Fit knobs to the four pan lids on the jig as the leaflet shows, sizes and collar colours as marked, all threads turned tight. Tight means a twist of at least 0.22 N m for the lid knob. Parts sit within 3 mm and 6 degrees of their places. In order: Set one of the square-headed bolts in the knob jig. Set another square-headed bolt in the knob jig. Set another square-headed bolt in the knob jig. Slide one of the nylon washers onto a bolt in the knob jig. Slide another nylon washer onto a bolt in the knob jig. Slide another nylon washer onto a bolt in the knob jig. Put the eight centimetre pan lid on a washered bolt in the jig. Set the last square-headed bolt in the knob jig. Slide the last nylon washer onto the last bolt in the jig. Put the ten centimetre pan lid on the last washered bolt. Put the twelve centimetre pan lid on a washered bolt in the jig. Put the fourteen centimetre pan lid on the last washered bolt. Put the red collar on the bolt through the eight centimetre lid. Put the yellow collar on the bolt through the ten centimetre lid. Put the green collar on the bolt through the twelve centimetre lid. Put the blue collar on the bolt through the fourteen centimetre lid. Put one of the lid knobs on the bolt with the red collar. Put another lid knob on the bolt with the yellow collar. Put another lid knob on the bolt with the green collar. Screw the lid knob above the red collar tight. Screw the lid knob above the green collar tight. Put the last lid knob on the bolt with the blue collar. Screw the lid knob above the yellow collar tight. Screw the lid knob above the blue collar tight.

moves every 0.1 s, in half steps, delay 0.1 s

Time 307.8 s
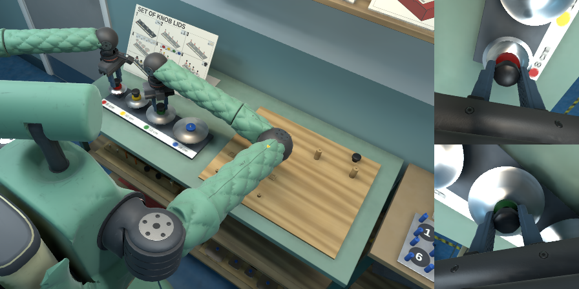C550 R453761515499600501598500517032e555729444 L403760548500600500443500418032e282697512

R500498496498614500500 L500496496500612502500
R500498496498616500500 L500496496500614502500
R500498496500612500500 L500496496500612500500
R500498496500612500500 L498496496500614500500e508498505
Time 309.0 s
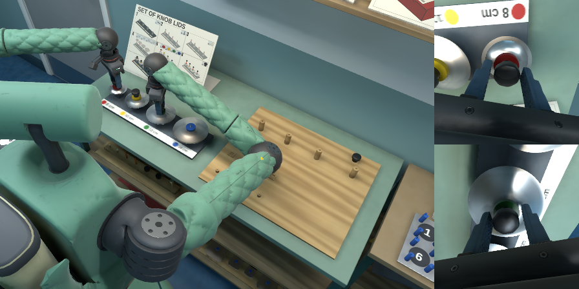C550 R453762514500600500488500401042e549745443 L403760548500600500438500578042e282697512

R500496498500416500500 L500496498500416500500
R500496498500398500500 L500496498500400500500
R500496496500392500500 L500496496500394500500e508498505
R500496496502390500500 L500496496500392500500
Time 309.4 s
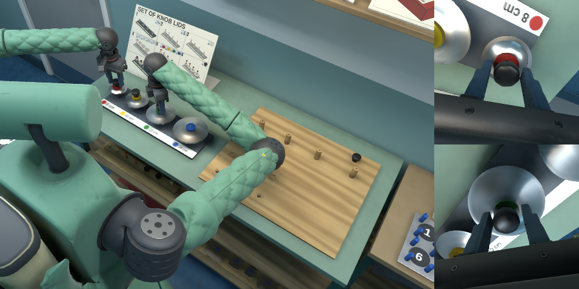C550 R453762514500600500547500412042e551741444 L403760548500600500405500530042e282698512

R500496498500392500500 L500496498500394500500
R500498498500394500500 L500498498500396500500
R500498498500392500500e506468506 L500496498500394500500e507496507
R500498496500394500500 L500496496500398500500
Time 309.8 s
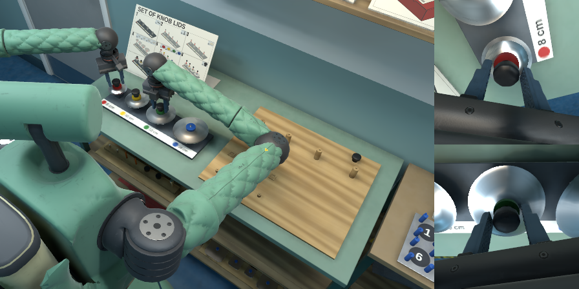C550 R453762514500600500596500472042e554734444 L403760548500600500411500454042e282698512

R502494496500392500500 L502494496500394500500
R500496498500392500500 L500498496500394500500
R500496498500392500500 L500496498500394500500
R498498498500392500500 L500496498500394500500e508496505
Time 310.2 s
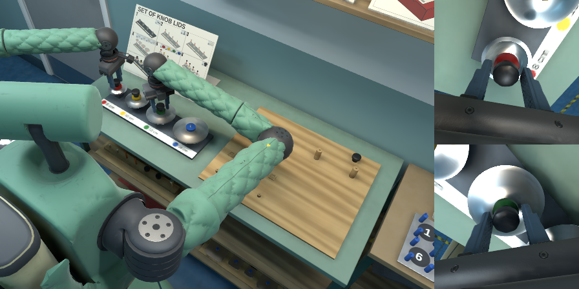C550 R453761514500600500587500549042e555728444 L403760548500600500470500405042e282698512

R500496496500394500500 L500496498500394500500
R500496496500392500500 L502496498500394500500
R500496498500392500500 L500498496500396500500
R500498498500392500500e498482506 L500496496500396500500
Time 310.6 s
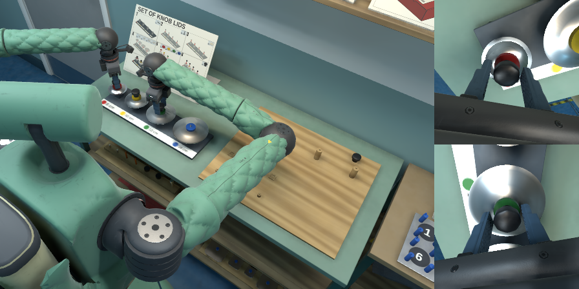C550 R453761514500600500526500597042e557723445 L403760548500600500546500411042e282697512

R500498498500394500500 L500496498500394500500
R500496496500392500500 L500496498500394500500e511498507
R500496496500392500500 L500498496500394500500
R500496498500392500500 L500496496500394500500
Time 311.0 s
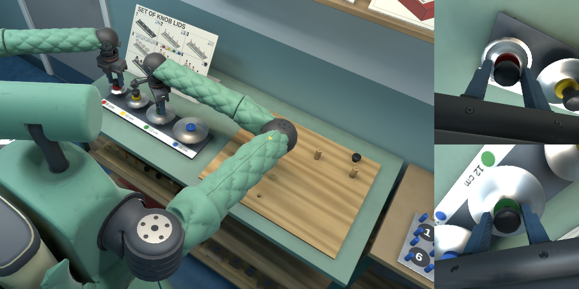C550 R453761514500600500449500586042e557719445 L403760548500600500595500469042e282697512

R500496498500394500500 L500496496500396500500
R500496498500394500500e496484506 L500496498500396500500e510498505
R502498496500394500500 L500496498500396500500
R502498496500392502500 L500496498500394500500
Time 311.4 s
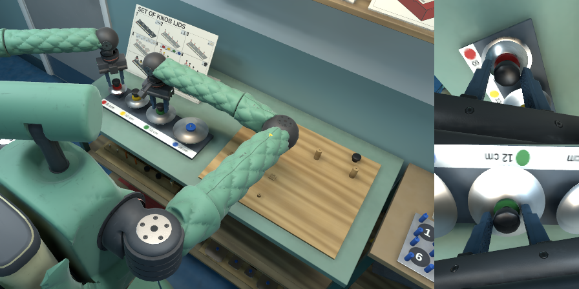C550 R453761514501600500403501525042e557715445 L403760548500600500590500544042e282697512

R500498496500392502500 L500498496500394500500
R500496498500392500500 L500496498500394500500e508500505
R500496498500400500500 L500496498502402500500
R500496498500436500500 L500496498502436500500
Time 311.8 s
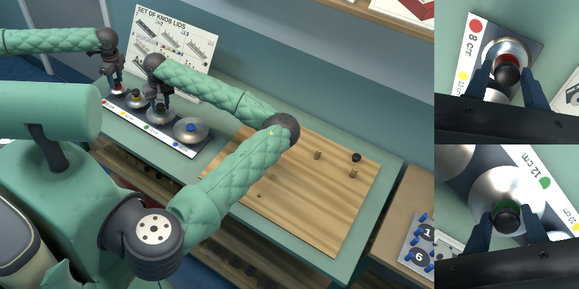C550 R453762514500600500414500449042e558713445 L403760548500600499533501594042e282698512

R500498498502476500500 L500498496500476500500
hold
R500496496500500500460 L502496496500500500460
R500496496500500500460 L502496496500502500460
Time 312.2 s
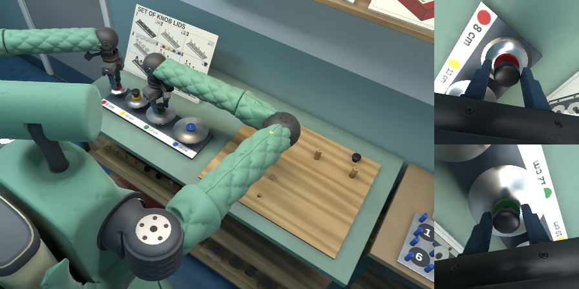C550 R453762514500600500426501433042e558712445 L403760548500600500514500599042e282698512

R500496498500500500460 L500496498500502500464
R500498498500500500467
hold
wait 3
R500498496500546500500e496506504 L500496496502544500500
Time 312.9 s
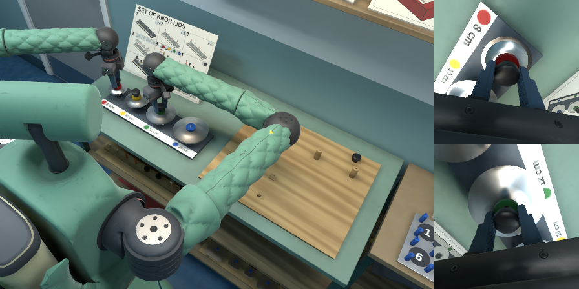C550 R453761514501600500426500433031e558712446 L403760548500600499515501599032e282698512

R500498496500590500500 L500496496502588500500e508498505
R500498498500608500500 L500496498500606500500
R500498498500608500500 L500496498498608500500
R502498498502608500500 L500496498500608500500
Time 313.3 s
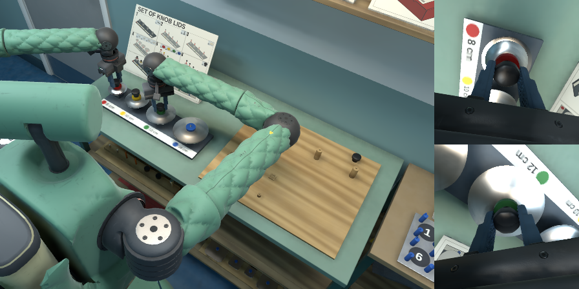C550 R453761514500600499402500479031e558713445 L403760548500600500562500579032e282697512

R502498496502606500500 L500496496500606500500e508498505
R502498496500608500500 L500496496500608500500
R502498496500610498500e492514505 L502496496500610500500
R502498496498610498500e491506507 L500496496500610500500e507500507
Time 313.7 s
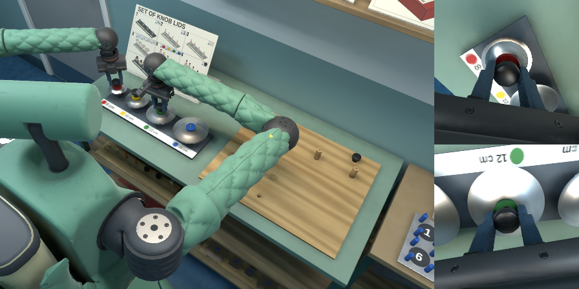C550 R453761514499600500416499555031e558717445 L403760548500600500599500511032e282697512

R502498496498610500500 L500496496500612500500
R502498496500608500500 L500496496500608500500
R502498496500608498500 L500496496500608502500
R502498496498608498500 L500496496500608502500
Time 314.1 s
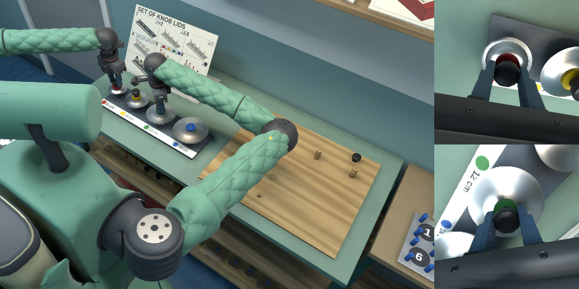C550 R453761514499600500482500598031e558719445 L403760548500600500577500436032e282697512

R502498496498608500500 L500496496500608500500e508498505
R500498496500608500500 L500496496500608500500
R500498496500608500500 L500496496500608500500
R500498496498608500500 L500496496500608502500
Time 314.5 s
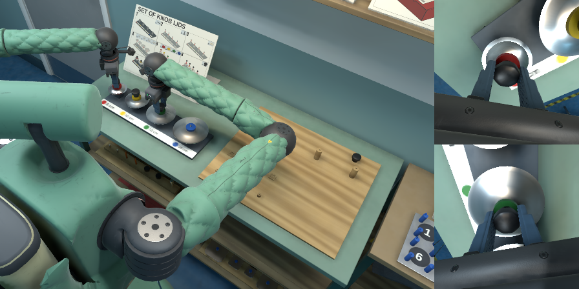C550 R453761515499600500558500582031e557724444 L403760548500600500507500400032e282697512

R500498496498608500500e488522505 L500496496500608502500e507496507
R500498496500610500500 L500496496500610500500
R500498496500610500500 L500496496500608500500
R500498496500608500500 L500496496500608500500
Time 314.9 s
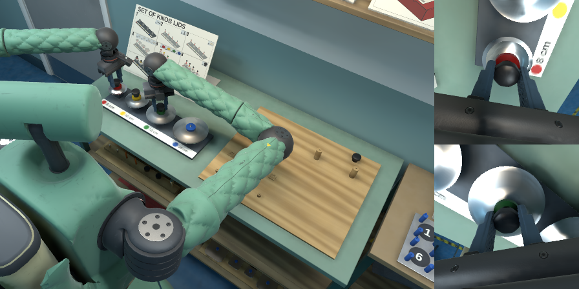C550 R453762515500600500599500515031e555728444 L403760548500600500433501425032e282697512

R500498496500608500500 L500496496500608502500
R500498496500608500500 L500496496500608502500e509498507
R500498496500610500500 L500496496500610502500
R500498496500608500500 L498496496500608500500
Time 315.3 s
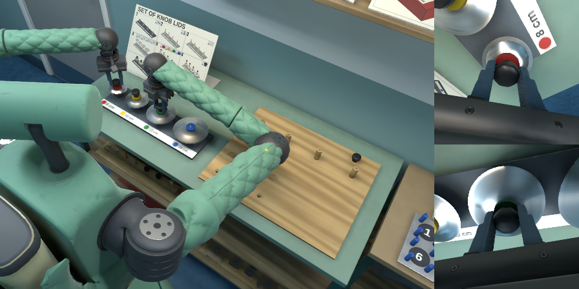C550 R453762514500600500580500440031e553735444 L403760548500600500400500496032e282697512

R500498496500612500500 L498496496500612500500e508500505
R500498496500612500500 L498496496500612502500
R500498496500606500500 L500496498500606502500
R500498496500568500500 L500496498500568502500
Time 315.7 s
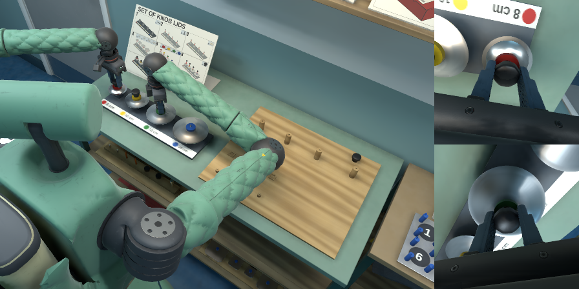C550 R453762514500600500514500401031e550742443 L403760548501600500427500568032e282697512

R500498496500528500500
hold
L500496498502506500500
hold
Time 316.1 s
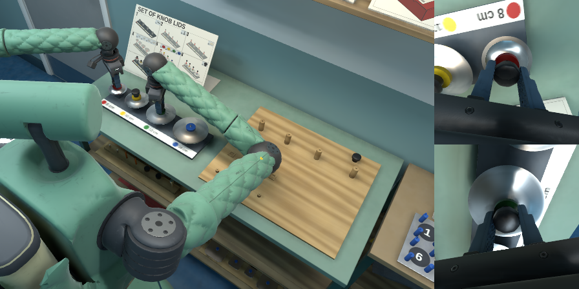C550 R453762514500600500485500401032e549745443 L403760548500600499448501585032e282697512

R500498496500504500514 L500496498502506500514
hold
hold
L500496496500502500500
hold
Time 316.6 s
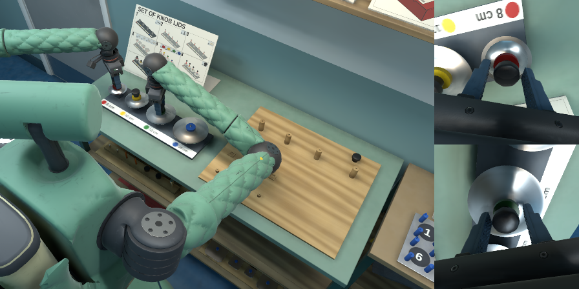C550 R453762514500600500484500401046e549745443 L403760548500600500450500586046e282698512

hold
R500484498e507468511
R500470498e521434514 Le507496507
R502454498e521418516
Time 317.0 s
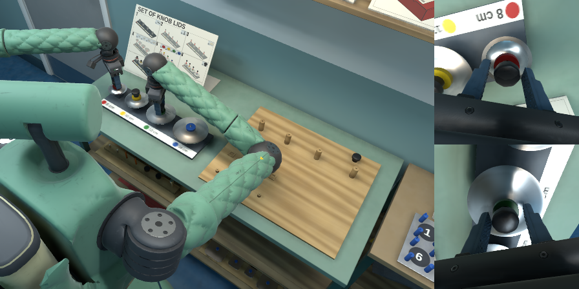C550 R453761514500600500484500401046e550743444 L403760548500600500450500587046e282698512

R504446496e519420512
R525452490500496500500e536408497
R550464482500492500500e556402476 L500498498
R576474472500488502500e570418453
